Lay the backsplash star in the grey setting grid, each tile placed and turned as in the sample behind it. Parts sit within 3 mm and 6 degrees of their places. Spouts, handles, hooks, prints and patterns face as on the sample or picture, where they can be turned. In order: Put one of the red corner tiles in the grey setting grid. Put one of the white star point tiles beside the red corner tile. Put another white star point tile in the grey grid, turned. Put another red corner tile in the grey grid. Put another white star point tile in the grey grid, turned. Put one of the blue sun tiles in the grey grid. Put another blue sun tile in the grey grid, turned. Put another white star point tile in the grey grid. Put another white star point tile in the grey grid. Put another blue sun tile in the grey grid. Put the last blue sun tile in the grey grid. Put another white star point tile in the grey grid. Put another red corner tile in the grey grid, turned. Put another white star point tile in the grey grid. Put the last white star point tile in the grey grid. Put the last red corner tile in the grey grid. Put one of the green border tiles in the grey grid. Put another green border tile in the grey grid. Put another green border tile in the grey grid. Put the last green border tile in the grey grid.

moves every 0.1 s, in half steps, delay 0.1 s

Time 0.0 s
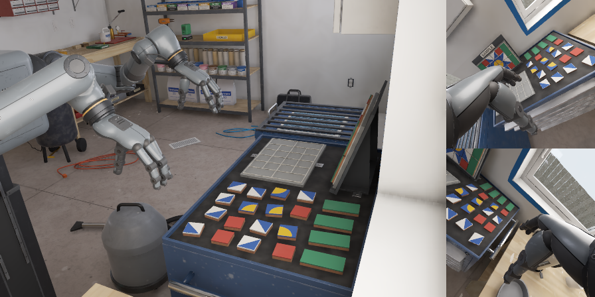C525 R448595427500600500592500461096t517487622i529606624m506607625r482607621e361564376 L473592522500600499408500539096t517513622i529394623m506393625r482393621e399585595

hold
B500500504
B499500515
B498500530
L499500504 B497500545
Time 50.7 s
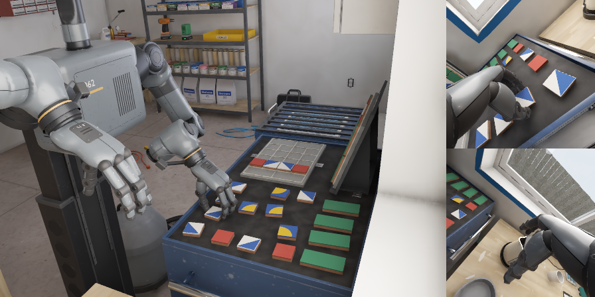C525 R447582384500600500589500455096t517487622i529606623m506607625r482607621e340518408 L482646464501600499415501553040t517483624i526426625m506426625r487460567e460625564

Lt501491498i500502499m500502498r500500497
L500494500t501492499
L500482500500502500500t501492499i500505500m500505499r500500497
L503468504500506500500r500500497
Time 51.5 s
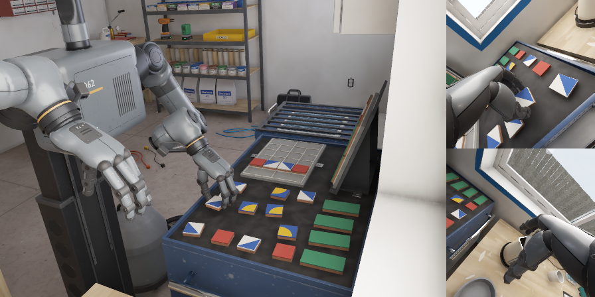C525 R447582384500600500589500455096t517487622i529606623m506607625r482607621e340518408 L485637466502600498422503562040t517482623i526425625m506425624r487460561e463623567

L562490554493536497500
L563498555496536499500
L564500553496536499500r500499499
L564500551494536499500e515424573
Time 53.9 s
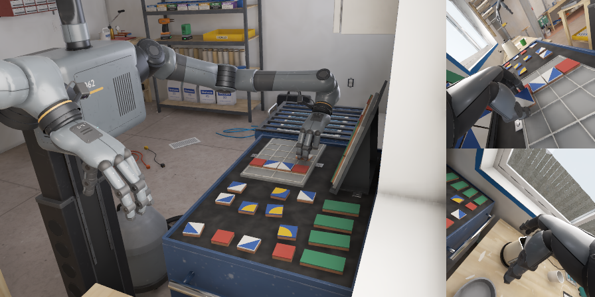C525 R447582384500600500589500455096t517487622i529606623m506607625r482607621e340518408 L554638523482597482543525587040t517482623i526425625m506425624r487458557e494587578

L500520502498498498500
L500518502
L500514500
L502508500
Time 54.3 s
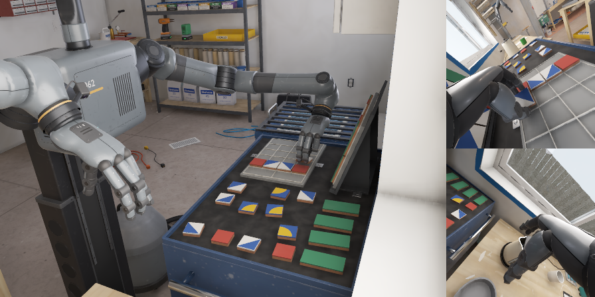C525 R447582385500600500589500455096t517487622i529606623m506607625r482607621e340518408 L554641523483597481542525587040t517482623i526425625m506425624r487458557e493588578

L504502501
L504500501
L502500502
hold
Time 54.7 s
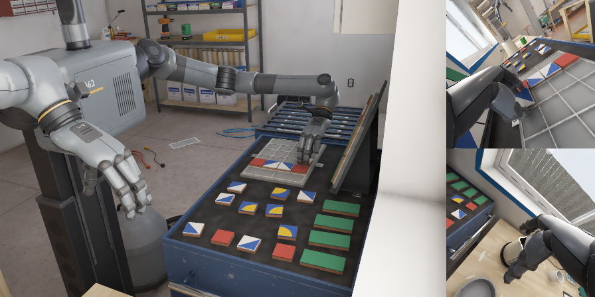C525 R447582384500600500589500455096t517487622i529606623m506607625r482607621e340518408 L555642523482597481542525587040t517482623i526425625m506425624r487458557e494588576

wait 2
Lt501496500i500502500m500502500r500499500
Lt499500500i500501500m500501500r500500499
Lt500501500i500499500m500499500r500501500
Lt500502500i500498500m500498500r500501500
Lt500502500i500498500m500498500
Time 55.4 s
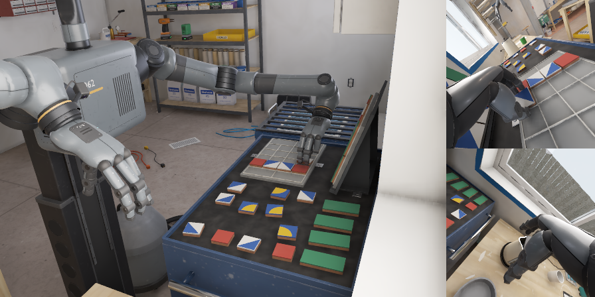C525 R447582384500600500589500455096t517487622i529606623m506607625r482607621e340518408 L555642524483597481542525587042t517483624i526424625m506424625r487459556e494588576

Lt500503500i500497500m500497500
Lt500507500i501494500m500495500r500500504
Lt500508500i500495500r500501505
Lt500508500r500501505
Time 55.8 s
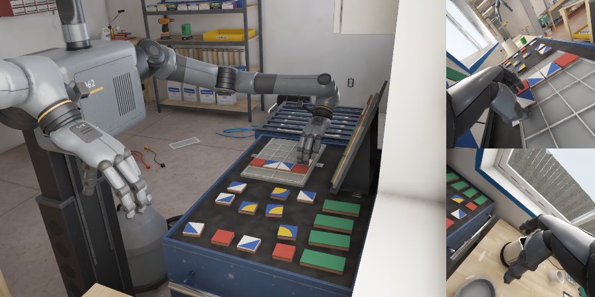C525 R447582384500600500589500455096t517487622i529606623m506607625r482607621e340518408 L555641524483597481542525587049t517485624i527419625m506420625r487459558e494588576

Lt500507500r500501506
L500498502r500500505
L500492502r500500504
L494482489500500500500t500501500
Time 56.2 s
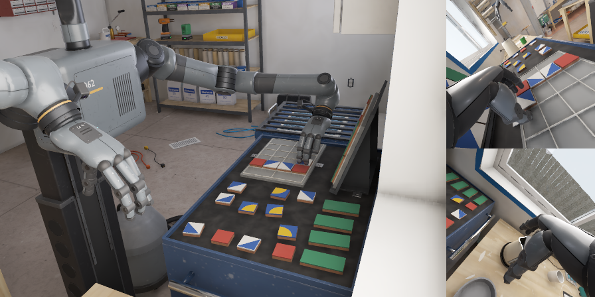C525 R447582384500600500589500455096t517487622i529606623m506607625r482607621e340518408 L555641524483597481542525587058t517492624i527418625m506418625r487460565e494588577

L482472470502500498500t500497500
L466474448505500495500t500496500
L453486428509500491500
L445496417510502488500e490504514
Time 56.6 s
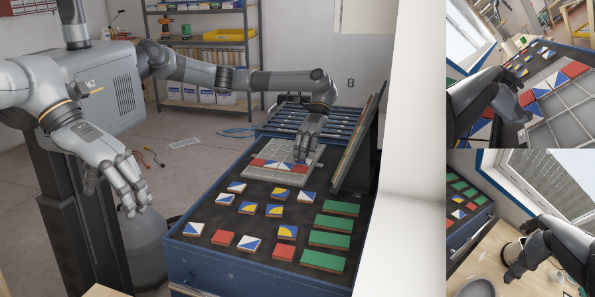C525 R447582385500600500589500455096t517487622i529606623m506607625r482607621e340518408 L550636516485598484543521588056t517490624i527418625m506418625r487460566e492588580

L445500415511502490500
L445504415509500491500
L445506415509500491500
L448506421509502491500
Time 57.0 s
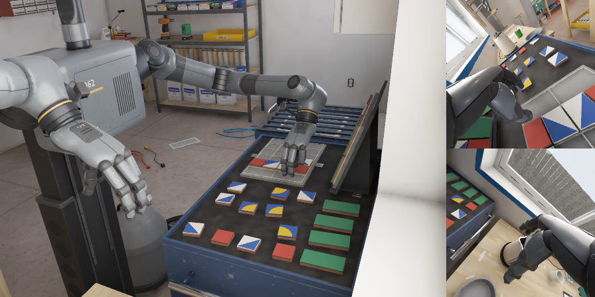C525 R447582384500600500589500455096t517487622i529606623m506607625r482607621e340518408 L538637497493599493545510589055t517489624i527418625m506418625r487460566e490590581

L456508432507502491500
L466512448505500493500
L482514470503500495500
L492512485
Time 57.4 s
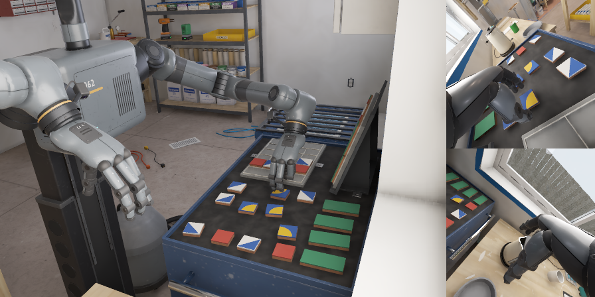C525 R447582384500600500589500455096t517487622i529606623m506607625r482607621e340518408 L529639484499600498546502589055t517489624i527418625m506418625r487460566e491592576

L497506496
hold
hold
hold
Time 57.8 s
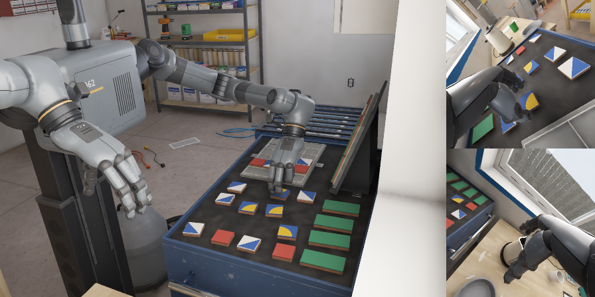C525 R447582385500600500589500455096t517487622i529606623m506607625r482607621e340518408 L529640483499600498546502589055t517489624i527418625m506418625r487460566e492593575

L500514500
L500528502
L498528502
L500520500
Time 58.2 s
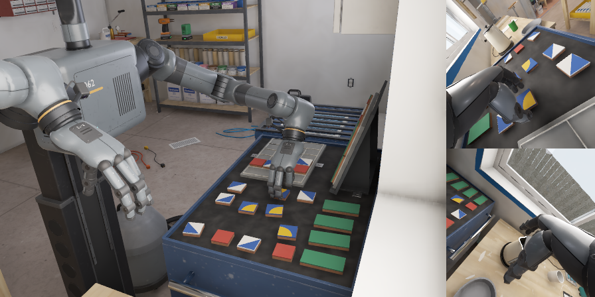C525 R447582384500600500589500455096t517487622i529606623m506607625r482607621e340518408 L529644483499600498546502589055t517489624i527418625m506418625r487460566e491594575

L500510500502500498500
hold
L500500500500500500500
L500500500
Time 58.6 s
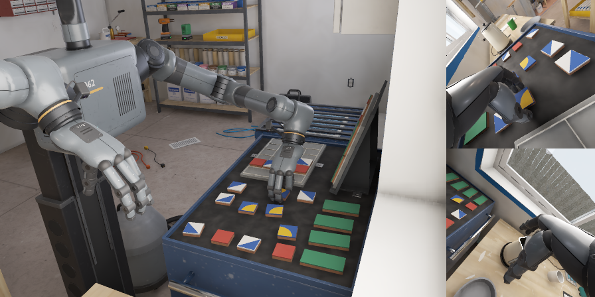C525 R447582384500600500589500455096t517487622i529606623m506607625r482607621e340518408 L529646483500600499546501589055t517489624i527418625m506418625r487460566e491595575

Lt500497500i500502500m500503500
Lt500492500i499507500m500509500
Lt500488500i499511500m500512500
Lt500489500i499512500m500511500
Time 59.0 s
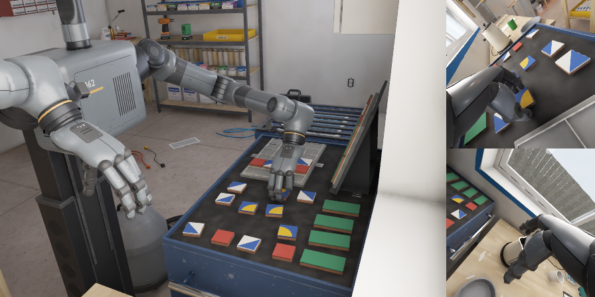C525 R447582385500600500589500455096t517487622i529606623m506607625r482607621e340518408 L529646483500600499546501589045t517485624i526422625m506423625r487460566e491595575

Lt500502500i499507499m500501499
Lt500498499i500502499m500502499
Lt501492499i500503499m500503499r500500498
Lt501488498m500504499r500500497
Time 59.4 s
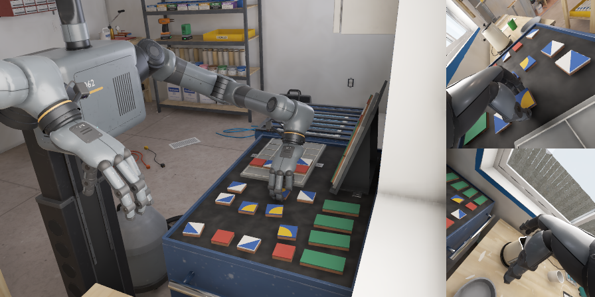C525 R447582384500600500589500455096t517487622i529606623m506607625r482607621e340518408 L529646483500600499546501589041t517485624i526427625m506427625r487460566e491595575

L500498500i500504500m500505499
L500488500i500505499r500500497
L500474502r500500497
L503462510498500502500m500506498
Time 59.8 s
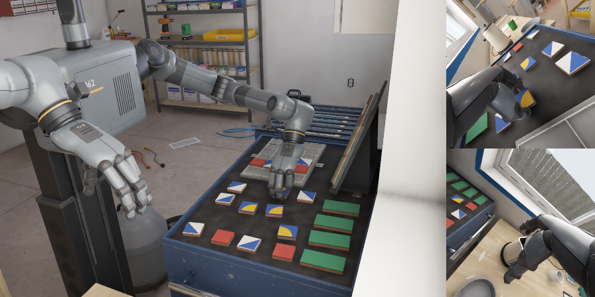C525 R447582384500600500589500455096t517487622i529606623m506607625r482607621e340518408 L529644483500600499546501589040t517483623i526427625m506427625r487460563e491595575

L507454521495498505500r500500497
L518460554493498507500e495476535
L529474585491500509500e487474546
L533488600490500512500m500505499r500499498
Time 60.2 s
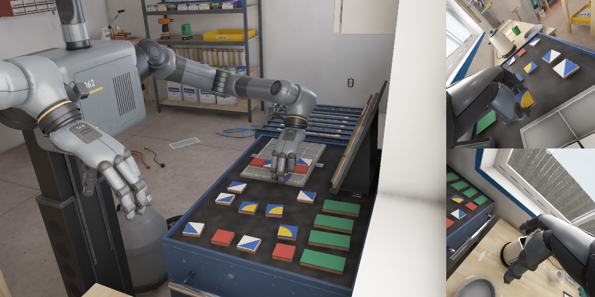C525 R447582384500600500589500455096t517487622i529606623m506607625r482607621e340518408 L531636491496600495545506589040t517483623i526427625m506427625r487460559e490591580

L533498602490500512500
L533504602492500511500
L533506598492500511500r500499499
L529506587493500509500
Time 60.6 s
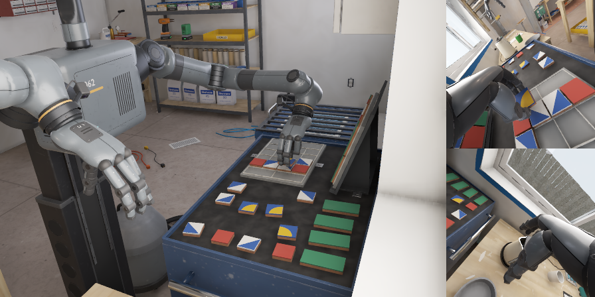C525 R447582385500600500589500455096t517487622i529606623m506607625r482607621e340517408 L538635514488598487544518588040t517483623i526427625m506427625r487459558e486588589

L525508573495500507500
L517510550495500505500
L509512531497500505500
L504506514
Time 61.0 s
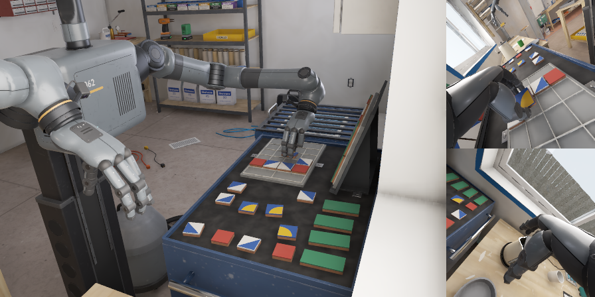C525 R447582385500600500589500455096t517487622i529606623m506607625r482607621e340517408 L543637527483597481543524587040t517483623i526427625m506427625r487458557e485587590

hold
L500500498502500500500
hold
L500500500
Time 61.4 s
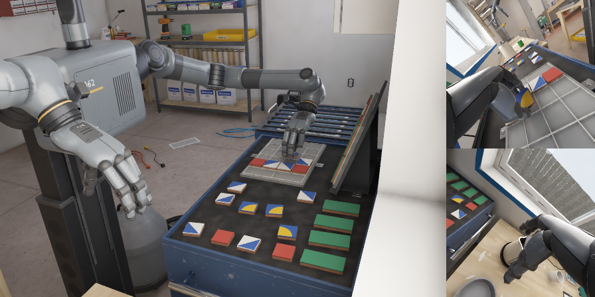C525 R447582384500600500589500455096t517487622i529606623m506607625r482607621e340517408 L543638528482597482543524587040t517483623i526427625m506427625r487458557e485588590

L500510500500502498500
L500518500498504498500
L498518500
L500514500
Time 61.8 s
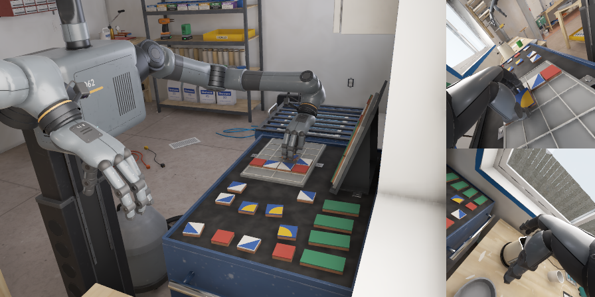C525 R447582385500600500589500455096t517487622i529606623m506607625r482607621e340517408 L543640528483597481544525586040t517483623i526427625m506427625r487458557e485588589

L502508500
L504502499
L504500501
L504500501
